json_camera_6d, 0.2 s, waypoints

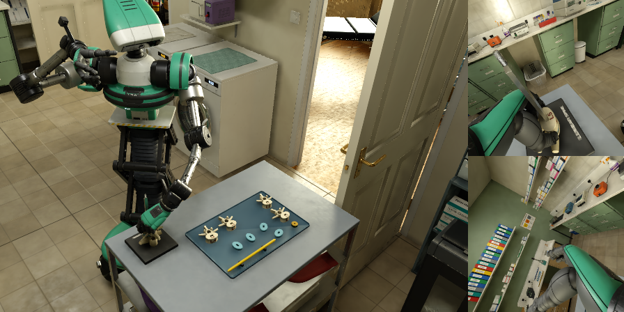R -397 -284 1261, 94 14 -30, -30 71 -64, 96, tips 15 -12 123, 21 106 124, 4 106 125, -13 107 122, -28 104 102. L -323 270 1553, -23 64 73, 77 -34 54, 29, tips 16 -16 124, 15 -75 125, 6 -45 63, -10 -43 56, -22 -42 51. Base. Camera 1190, 5 -83 -56
{"right": {"position": [-0.397, -0.284, 1.261], "rotation": [-0.125, -0.693, -0.710, -0.303, 0.708, -0.637], "gripper": 0.096, "thumb": [0.015, -0.012, 0.123], "index": [0.021, 0.106, 0.124], "middle": [0.004, 0.106, 0.125], "ring": [-0.013, 0.107, 0.122], "little": [-0.028, 0.104, 0.102]}, "left": {"position": [-0.323, 0.270, 1.553], "rotation": [-0.598, -0.688, 0.412, 0.768, -0.343, 0.541], "gripper": 0.029, "thumb": [0.016, -0.016, 0.124], "index": [0.015, -0.075, 0.125], "middle": [0.006, -0.045, 0.063], "ring": [-0.010, -0.043, 0.056], "little": [-0.022, -0.042, 0.051]}, "base": [0.000, 0.000, 0.000]}

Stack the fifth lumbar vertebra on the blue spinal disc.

{"right": {"position": [-0.397, -0.284, 1.261], "rotation": [-0.125, -0.693, -0.710, -0.303, 0.708, -0.638], "gripper": 0.096, "thumb": [0.015, -0.012, 0.123], "index": [0.021, 0.106, 0.124], "middle": [0.004, 0.106, 0.125], "ring": [-0.013, 0.107, 0.122], "little": [-0.028, 0.104, 0.102]}, "left": {"position": [-0.324, 0.275, 1.557], "rotation": [-0.599, -0.685, 0.414, 0.767, -0.344, 0.542], "gripper": 0.014, "thumb": [0.018, -0.045, 0.117], "index": [0.018, -0.046, 0.117], "middle": [0.006, -0.045, 0.063], "ring": [-0.010, -0.043, 0.056], "little": [-0.022, -0.042, 0.050]}, "base": [0.000, 0.000, 0.000]}
